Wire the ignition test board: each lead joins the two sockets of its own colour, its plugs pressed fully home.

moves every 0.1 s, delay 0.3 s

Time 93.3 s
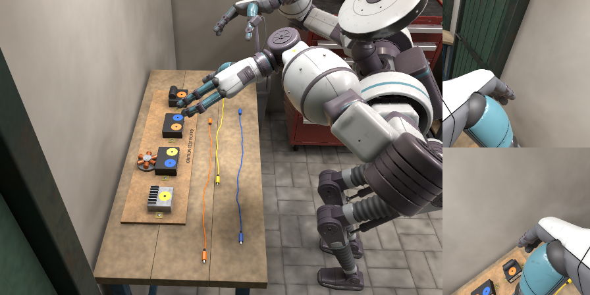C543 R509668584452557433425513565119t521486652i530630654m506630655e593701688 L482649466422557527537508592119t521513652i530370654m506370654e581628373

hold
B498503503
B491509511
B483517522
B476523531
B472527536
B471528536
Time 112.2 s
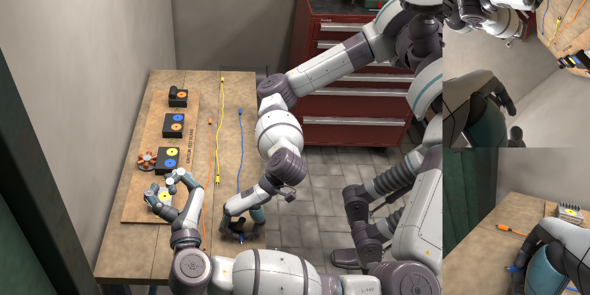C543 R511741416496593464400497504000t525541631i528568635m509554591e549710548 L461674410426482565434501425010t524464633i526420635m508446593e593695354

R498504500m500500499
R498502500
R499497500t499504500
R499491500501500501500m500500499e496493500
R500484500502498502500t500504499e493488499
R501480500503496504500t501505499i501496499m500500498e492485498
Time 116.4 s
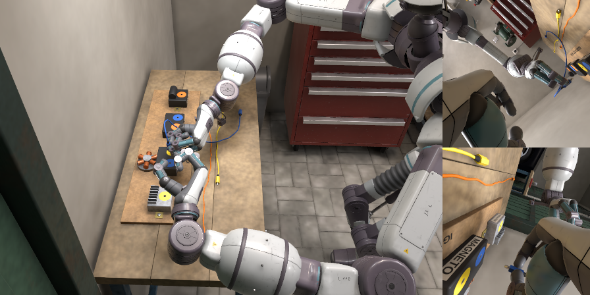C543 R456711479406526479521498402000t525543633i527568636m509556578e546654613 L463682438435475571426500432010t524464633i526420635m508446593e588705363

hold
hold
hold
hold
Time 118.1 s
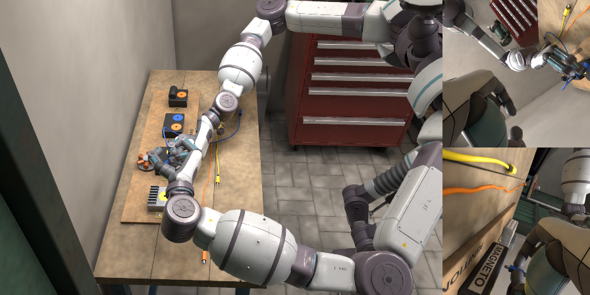C543 R456721479406525478523499403000t525543633i528568636m509556578e547666612 L460677444432491572427500431010t524464633i526420635m508446593e583697361

R499501499
R499502499
R500503499
R500503500
R500503500
R500503501
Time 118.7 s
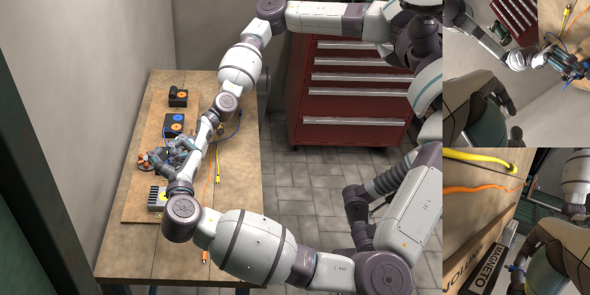C543 R456721479406525478523499403000t525543633i528568636m509556578e547666612 L460677444432491572427500431010t524464633i526420635m508446593e583697362

R500504501
Rt501509496i501492496
Rt501510495i501491495
Rt502512494i502490494
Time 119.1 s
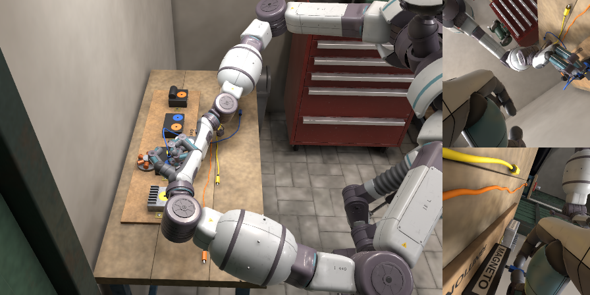C543 R456722479406525478523499403000t525543633i528568636m509556578e547667612 L460677444432491572427500431010t524464633i526420635m508446593e583697362

Rt502513493i502488493
Rt502517491i503485491
Rt504522487i505480486
R499503500t504523487i505479486
R499505501i505478486
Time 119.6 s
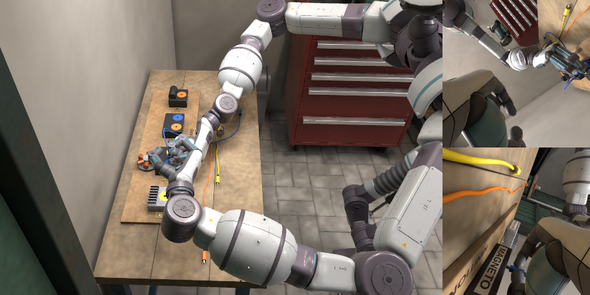C543 R456722479406525478523499403000t525543633i527568636m509556578e547668612 L460677444432491572427500431010t524464633i526420635m508446593e583697362

R499507501
R499509502
R498511502
R498512503
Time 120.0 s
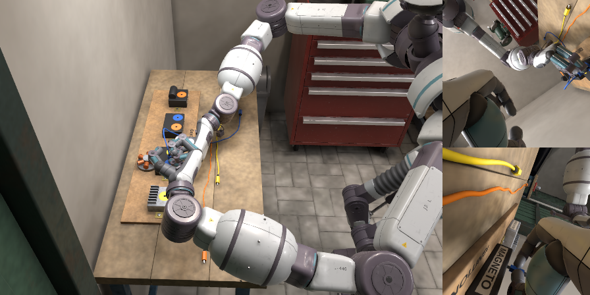C543 R456723479406525478523499403000t525544633i527568637m509556578e547668612 L460676444432491572427500431010t524464633i526420635m508446593e583697362

R498512503
hold
Rt504522487i506477483 L498501500
R498507502
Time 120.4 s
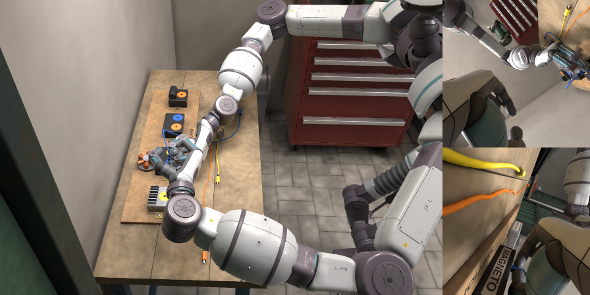C543 R456724479406525478523499403000t524545633i527568637m509556578e548670612 L460676443432491572427500431010t524464633i526420635m508446593e583697361

R498505502
R498503501
R498501501e499498499
Re500499500
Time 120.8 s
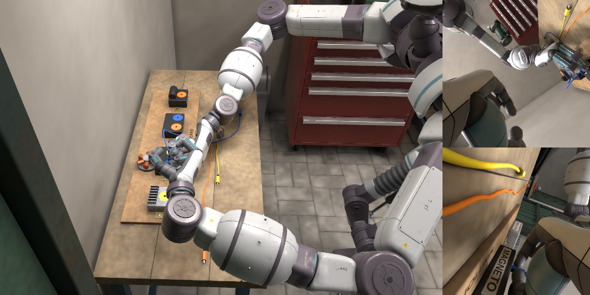C543 R456724479406525478523499403000t524545633i527568637m509556578e548670612 L460676443432491572427500431010t524464633i526420635m508446593e583697362

hold
hold
hold
Rt502512495i503487493
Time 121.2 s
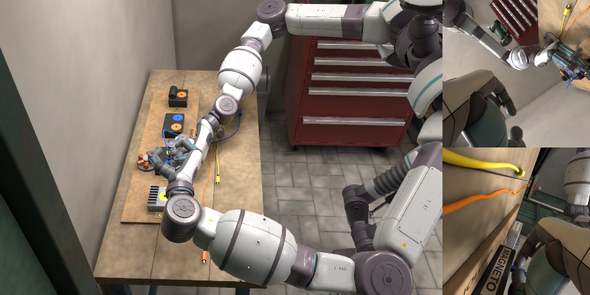C543 R456724479406525478523499403000t524545633i527568637m509556578e548669612 L460676444432491572427500431010t524464633i526420635m508446593e583697362

Rt500501500i500499500
Rt499499500i499500500
Ri498501499
R498502501t500498499
Rt500498500i499501500
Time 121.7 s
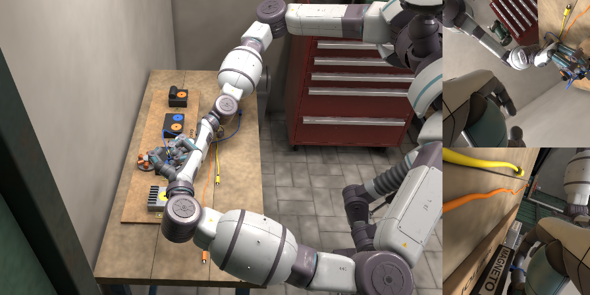C543 R456724479406525478523499403000t525544633i529568637m509556578e548669612 L460676443432491572427500431010t524464633i526420635m508446593e583697362

Rt500495500i499505500m500500501
Rt500492500i498511499m500499506
Rt500492501i498513498m500500507
Rt500496501i499506499m500500507
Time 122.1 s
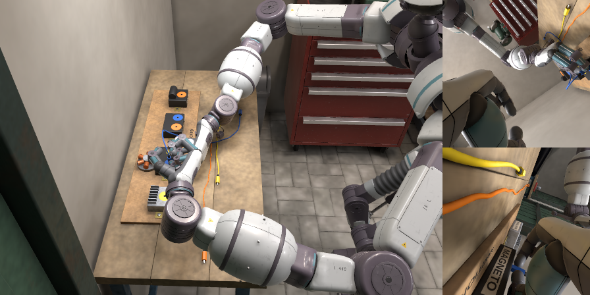C543 R456724479406525478523499403001t524542633i527571637m509556578e548669612 L460677444432491572427500431010t524464633i526420635m508446593e583697362

Rt501500500m500500507
Rt500502500i500498500m500499506
Rm500499505
Rt500501500
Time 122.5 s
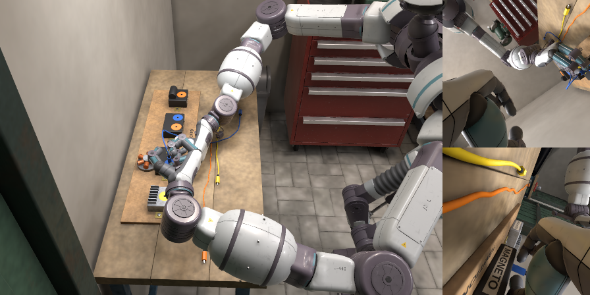C543 R456725480406525478523499403014t524535634i526582635m509555587e548670612 L459677444432491572427500431010t524464633i526420635m508446593e583697362

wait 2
R501499500
R504499501
R508498502 L501500502500500499500
R513496504 L503499507501499497500
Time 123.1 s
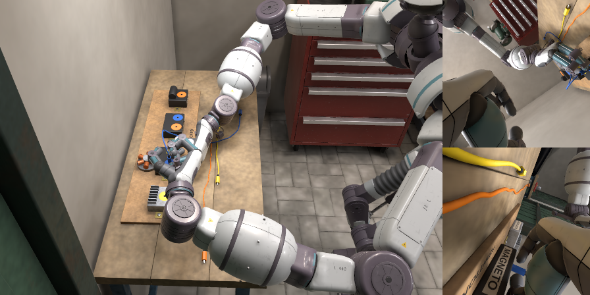C543 R456725479406525478523499403011t524537633i526581635m509554593e548670612 L459677444432491572427500431010t524464633i526420635m508446593e583697362

R520492506 L507498514502497495500
R528487507e505482514 L511497522503495492500
R534480508e506475517 L514495528505493489500
R537474510e508470519 L517494533506492487500
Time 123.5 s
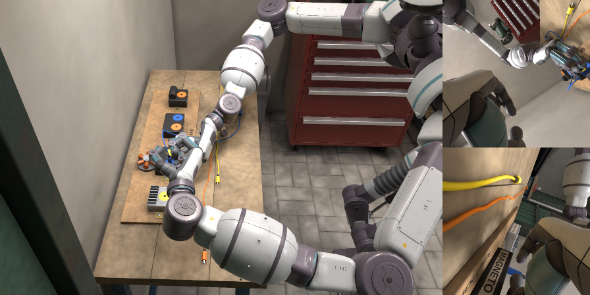C543 R460723481406525478523499403011t524537633i526581635m509554593e549668614 L460676446430492571428503430010t524464633i526420635m508446593e583697361

R534470513e511470521 L518494537506491486500
R527466517499499500500e515472524 L518494537506491486500
R518468526499498501500e522481531 L517496537506492486500
R509472536498497503500e531492539 L516497538506492485500
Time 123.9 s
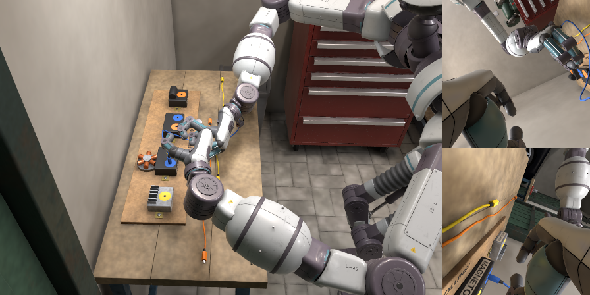C543 R475713484406525478523499403011t524536633i526581635m509554593e552658622 L466675458422500563438520424010t524464633i526420635m508446593e588698358

R503476545498496504500e540506544 L516497539506491485500
R499478550498495505500e546519544 L516496539506491486500
R498483547497495504500e546526540 L514498534505492487500
R498487539498496504500e539526530 L511499527504494489500
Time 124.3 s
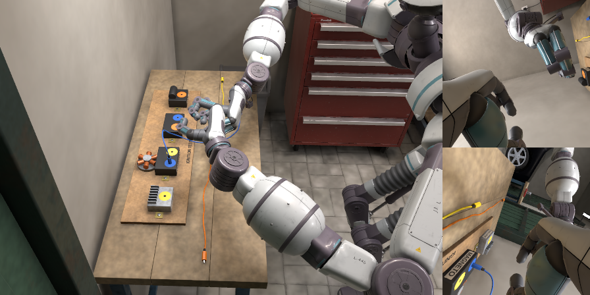C543 R483700497406521474526498403011t524537633i526581635m509554593e561650635 L472673474416513552456539419010t524464633i526420635m508446593e591695355

R498489532498497503500 L509499522503495491500
R498490529498498503500 L508500520503495492500
R498490530499498503500 L507500520503495492500e486476502
R498491529499498503500 L507501520503496492500e485483506
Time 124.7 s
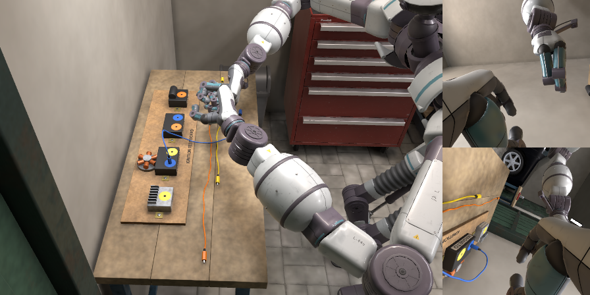C543 R483693515407515468532497405011t524536633i526581635m509554593e580658651 L478673488414525544473551419010t524464633i526420635m508446593e586683353

R498492528498498503500e527532508 L507501519503496492500e485484507
R498492531498497503500e527526508 L507501522503495492500e482484510
R497487541498496504500e531520509 L509501529504493489500e475484516
R497486549497496505500e532518510 L510504535505491486500e470487522
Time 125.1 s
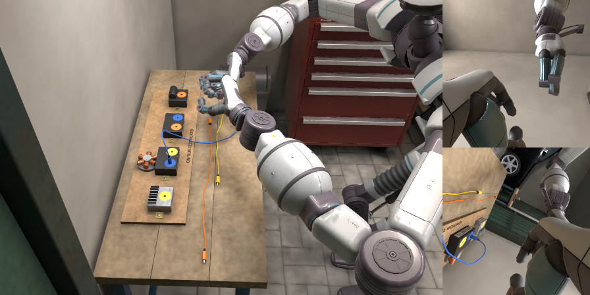C543 R483689528407512464536497407011t524536633i526581635m509554593e593671658 L481673496414533539486558420010t524464633i526420635m508446593e579673354

R497487552497496506500e530514509 L511505538505491486500e467493528
R496488552497496506500e525509507 L510507538505491486500e467498531
R495488552497496505500 L509507537506491486500e467502536
R495490551497495505500 L509509536506491486500e469507537
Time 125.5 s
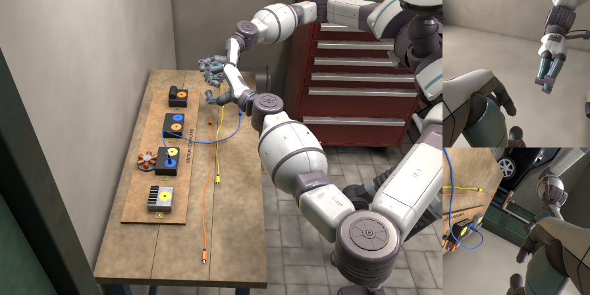C543 R482683546409505458541496409011t524536633i526581635m509554593e606680662 L485675509417545533505565424010t524464633i526420635m508446593e569667361

R494491551498495505500 L508510536505491486500e470509541
R494492551498496505500 L507511537505491486500e471510543
R494494551497496505500 L506512537506491486500e474513545
R493495551497496505500 L506514537506491486500e476514547
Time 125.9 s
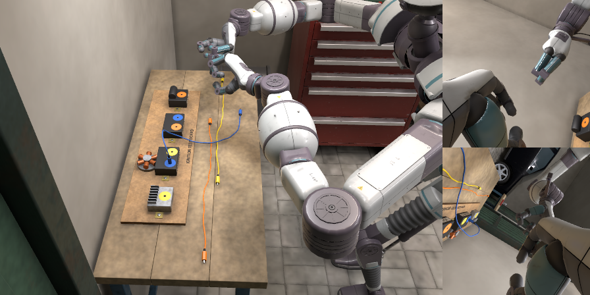C543 R481678569413497452549496413011t524536633i526581635m509554593e616681665 L490679525425560527529567432010t524464633i526420635m508446593e555667376

R492495551498496504500 L505514537505491486500e479514548
R493497551498496504500 L505517536505491486500e482516549
R492496551497496505500 L504517536506491487500e486518548
R492499551497496505500 L503519537506491487500e488519548
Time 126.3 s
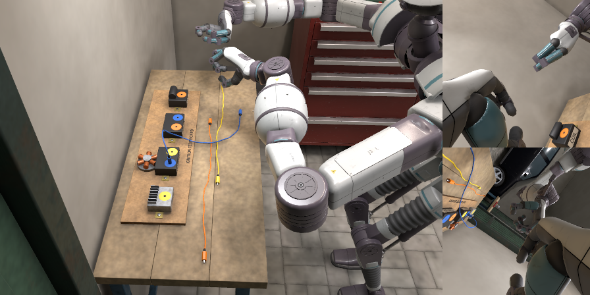C543 R480674592417489446555497416011t524536633i526581635m509554593e619681666 L493686541436573524552564444010t524464633i526420635m508446593e544673395

R491498551498496504500 L502519537506491486500e491518548
R491499548498496504500 L502521536505491486500e494519547
R492499543498496504500 L502522536505491487500e497518546
R493500535499497503500 L502523535506491487500e497510543
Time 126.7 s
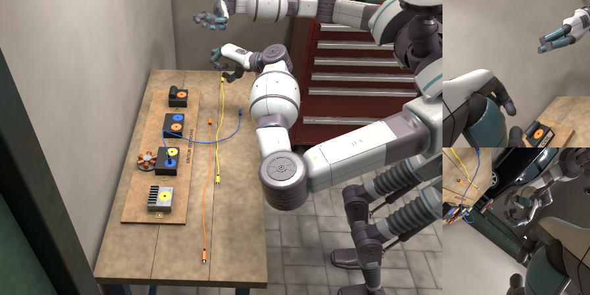C543 R478672614422481441560498420011t524536633i526581635m509554593e615683664 L495694557450584523572555457010t524464633i526420635m508446593e537680416

R494499524499498502500 L502524535506491486500e499510541
R495499513 L501524536506491486500e502515542
R497500504500500500500 L500525536506491486500e506519542
L500526535506491487500e508520541
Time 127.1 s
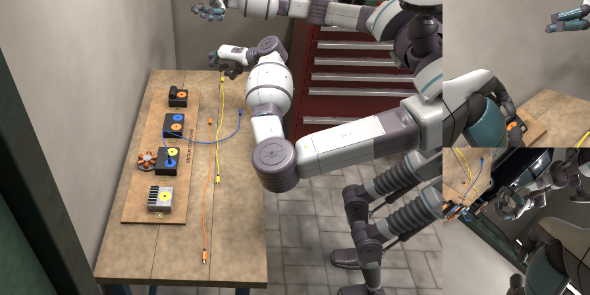C543 R476671633426475437565500424011t524536633i526581635m509554593e606684660 L497705573466591525587540472010t524464633i526420635m508446593e535687436

L501526535506491487500e510519540
L501526534506492487500e509512536
L500523531505492488500e502496529
L499519524504494491500e497486521
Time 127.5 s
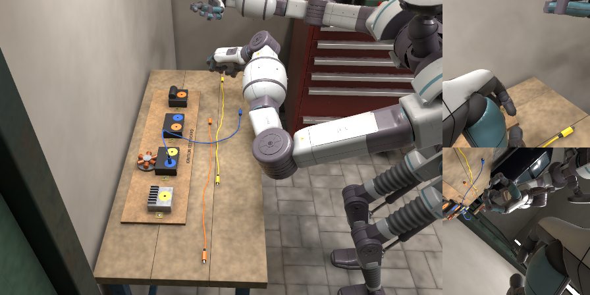C543 R475672635427474437565500424011t524536633i526581635m509554593e603684659 L498717589483594529597521488010t524464633i526420635m508446593e538694455

L499513516503496494500e496488512
L500507508502497497500e498493506
L500503503e499497502
R500499500 L500500501501500500500
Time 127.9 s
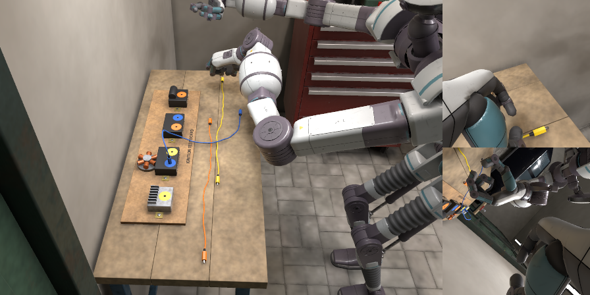C543 R475671635427474437565500424011t524536633i526581635m509554593e603684659 L499726602495594534600505499010t524464633i526420635m508446593e539695468

hold
hold
L499505503e497491501
L500511508500501500500e494483504
